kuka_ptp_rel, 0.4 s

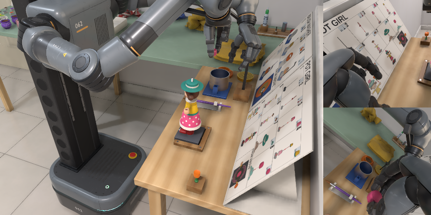R joints 78 34 -32 79 99 -96 -36, 592 -10 292, 1 0 -100, -12 99 0, 17, tips 17 32 123, 25 67 124, 6 64 124, -13 42 57. L joints 65 62 -48 92 103 -63 11, 640 132 190, -23 -31 -92, -81 59 0, 30, tips 17 -14 124, 26 -78 125, 6 -44 75, -13 -41 66. Torso joints 512. Base. Camera 836 -779 680, -39 70 -60, 88 47 -3

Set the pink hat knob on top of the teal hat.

R: PTP_REL {A1 5.04, A2 2.97, A3 -7.21, A4 -9.84, A5 15.69, A6 -12.45, A7 -29.68}
R: GRIP(2.0)
L: PTP_REL {A1 0.24, A2 0.17, A3 -0.44, A4 0.01, A5 0.26, A6 0.27, A7 -0.07}
L: GRIP(30.5)
